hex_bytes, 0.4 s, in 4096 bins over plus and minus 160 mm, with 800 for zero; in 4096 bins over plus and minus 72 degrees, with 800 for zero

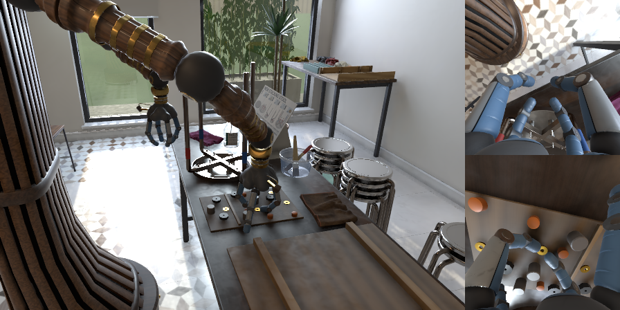R 94 677 1050, 0 100 1, -95 -1 30, 17, tips 0 -18 162, 146 0 158, 0 19 163, -146 0 157. L -306 576 1464, 0 100 0, -51 0 86, 52, tips 0 36 179, 36 0 179, 0 -35 179, -36 0 179. Base. Camera 685, 0 40 92, 100 -1 0

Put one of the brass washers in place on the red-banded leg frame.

7FF7FC7B6800800800FFF8008297EC77380186F8067C07E888E80186E7FB7FF7FF800800800BB8800800800800800800800800800800800800800800800
